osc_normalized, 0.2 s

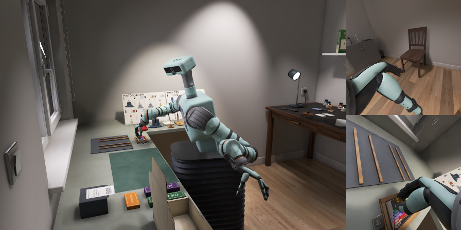R 410 -368 43, 0 0 -100, 69 -72 0, 11, tips 13 27 104, 20 50 106, 6 50 106. L -48 628 116, 23 52 -82, 91 -42 -2, 81, tips 13 10 103, 18 -89 104, 3 -90 105. Base. Camera 316 1463 649, -9 -97 -24, -100 9 -2

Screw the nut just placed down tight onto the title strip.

[0.000, 0.000, 0.000, 0.000, 0.000, 0.000, 0.65, -0.008, -0.038, 0.006, 0.004, 0.029, 0.007, 0.003, 0.047, 0.014, 0.000, 0.000, 0.000, 0.000, 0.000, 0.000, -1.00, 0.000, 0.000, 0.000, 0.000, 0.000, 0.000, 0.000, 0.000, 0.000, 0.000, 0.000, 0.000]
